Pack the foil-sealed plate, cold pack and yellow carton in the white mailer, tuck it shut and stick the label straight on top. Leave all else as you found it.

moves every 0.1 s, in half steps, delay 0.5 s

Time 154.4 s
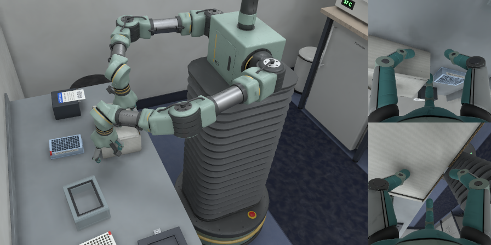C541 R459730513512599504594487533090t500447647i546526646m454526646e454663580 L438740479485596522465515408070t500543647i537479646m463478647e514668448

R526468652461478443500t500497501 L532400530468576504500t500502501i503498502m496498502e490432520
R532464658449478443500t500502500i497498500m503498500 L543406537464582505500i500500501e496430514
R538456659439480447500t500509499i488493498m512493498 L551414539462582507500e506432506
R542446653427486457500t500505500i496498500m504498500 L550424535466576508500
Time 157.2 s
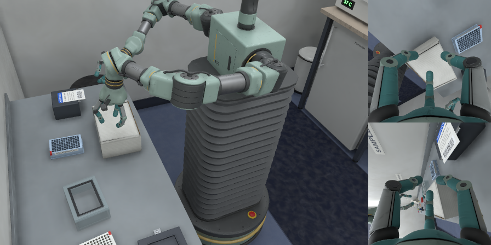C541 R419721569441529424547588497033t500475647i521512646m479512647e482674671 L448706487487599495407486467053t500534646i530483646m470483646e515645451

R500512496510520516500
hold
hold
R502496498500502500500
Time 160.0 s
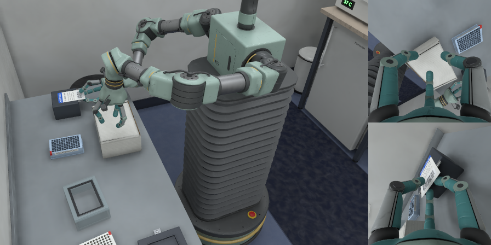C541 R400737563407517467516598505021t500482646i516509647m484509646e467694644 L448707487487599495407486467053t500534646i530483646m470483646e515645450

Rt500505500i496497500m504497500
Rt500505500i496497500m504497500
Rt500499500i495497500m505497500
Ri495497499m505497499
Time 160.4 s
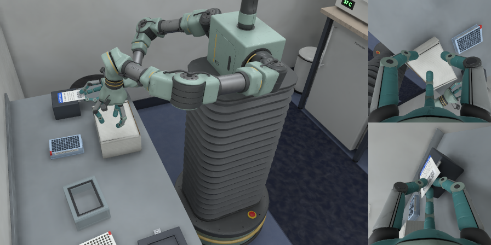C541 R400737564407517467516598505012t500487646i512507647m488507647e467694644 L448707487487599495407486467053t500534646i530483646m470483646e515645450

Rt500508496i492495495m508495495
Rt500515493i485492489m514492490
Rt500520490i479489484m519489485
Rt500518490
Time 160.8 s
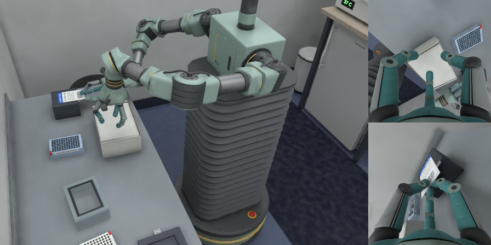C541 R400737564407517467516598505003t500492648i509505648m491505647e467694644 L448707487487599495407486467053t500534646i530483646m470483646e515645450

hold
hold
R504494498
R506490498e494490496
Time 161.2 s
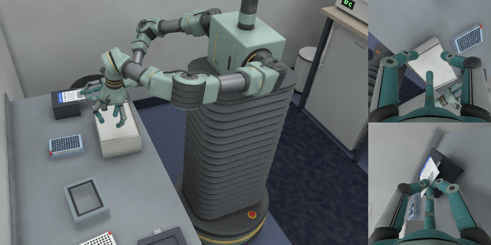C541 R400737564407517467516598505000t500492647i507504647m495504646e467694644 L448707487487599495407486467053t500534646i530483646m470483646e515645451

R508478500
R510466500
R510452500
R504438500
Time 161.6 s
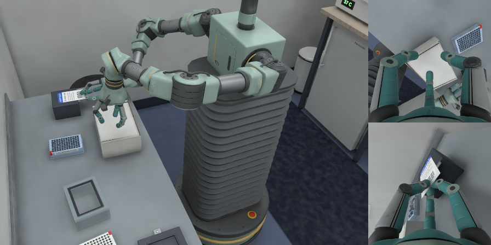C541 R400737564407517467516599505000t500493647i506504646m495504646e467694644 L448707487487599495407486467053t500534646i530483646m470483646e515645450

R492428494
R484422488502500500500
R496416472502500498500 L502498498
R519416454504500494500
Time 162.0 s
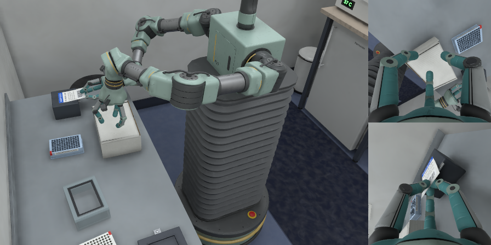C541 R401733564407517467517598505000t500493646i506504646m495504646e467692645 L448707487487599495407486467053t500534646i530483646m470483646e515644450

R559426431504498492500e471476456
R591442415504498490500
R617458406504498492500
R629472404504500492500
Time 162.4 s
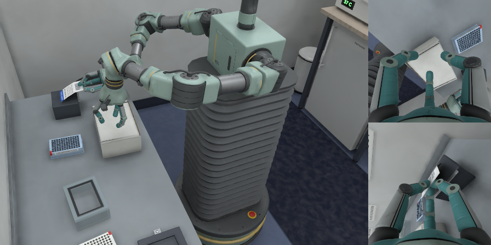C541 R399724563407518467517598506000t500493646i506504646m495504646e466688647 L448707487487599495407486467053t500534646i530483646m470483646e515644450

R637484404504500492500
R639490406502500492500
R637496408502502492500e504598356
R633502412502502492500
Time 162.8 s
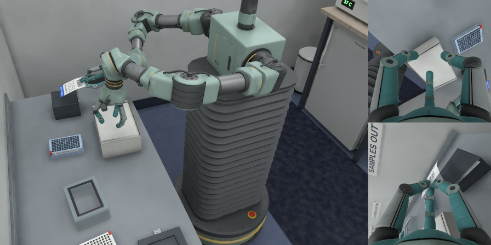C541 R408713552408522467521597508000t500493646i506504646m495504646e462683642 L448707487487599495407486467053t500534646i530483646m470483646e515645450

R621508420504502492500
R605510431504502492500
R579510449
R552508467
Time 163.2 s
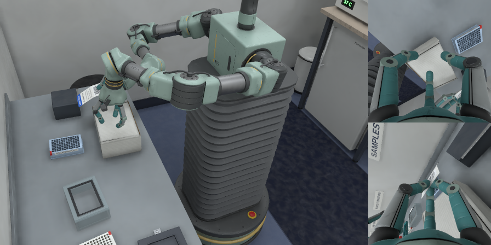C541 R430711537410528467526596510000t500493646i506504646m495504646e459693624 L448707487487599495407486467053t500534646i530483646m470483646e515645450

R528504484500500498500
hold
hold
hold
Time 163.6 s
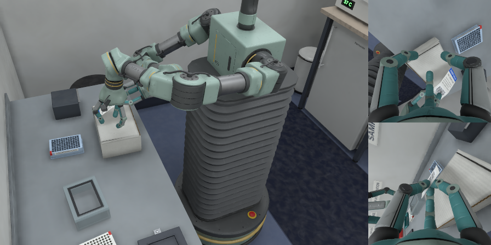C541 R450713523411534468532594511000t500493646i506504646m495504646e468716597 L448707486487599495407486467053t500534646i530483646m470483646e515645450

hold
R502504502 L500502514
R502514502 L496510530
R502532504 L487522560
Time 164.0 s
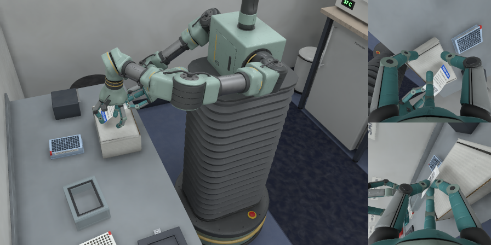C541 R454714521412534468532594511000t500493646i506504646m495504646e471720594 L448707486487599495407486467053t500534646i530483646m470483646e515645450

R502544504 L479532584
R504550506 L475538600
R506550506 L475544606
R508546504e490488514 L479548596
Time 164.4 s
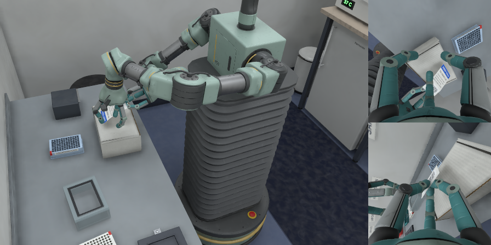C541 R454714521412534468532594511000t500493646i506504646m495504646e471720594 L448707487487599496407486467053t500534646i530483646m470483646e515645451

R510540502e492490510 L481552580
R508532502e492490508 L487556560
R508526502e496496506 L491558542
R506516500e496496504 L496552526500500498500
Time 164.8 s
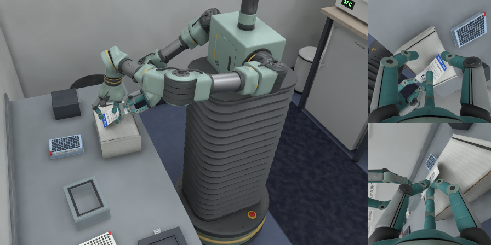C541 R454721521412534468532594511000t500493646i506504646m495504646e470719596 L444712500487599495407486466053t500534646i530483646m470483646e509647459

R506508500e496496502 L498542516
R504502500e496496502 L502532508502500496500
Re494494502 L504526504
L504520500502500496500
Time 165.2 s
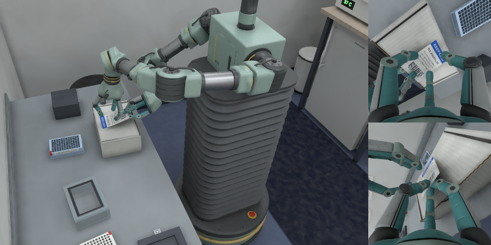C541 R455729522412534468532594511000t500493646i506504646m495504646e470719599 L440723513487599495407486466053t500534646i530483646m470483646e501655471

L502514498
L502508498
Lm499500501
hold
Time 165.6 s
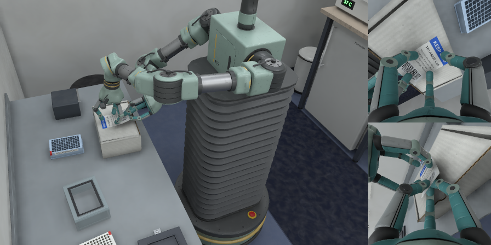C541 R455730522412534468532594511000t500493646i506504646m495504646e470719599 L440729516489599496407488466053t500534646i530483646m470483646e500658474

hold
Rt500508496i490493494m509494494
Rt500499500i500499500m500499500 Li499501501
R504494500t500499500i501501500m499501500 L504506498500500500500m498500502
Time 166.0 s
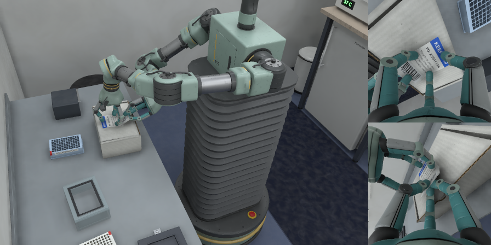C541 R455730522412535468533594511000t500493646i506505646m495505646e470719599 L440730516490599497406490466053t500534646i530483646m471483646e500661474

R504494500502500498500i500500499m500500499
R504494500t500500499i501500499m500500499 Lm499500501
R504494500t500498499i502500499m498500499 L502504498500500498500
R504494500500500498500t500491500i507502500m493502500
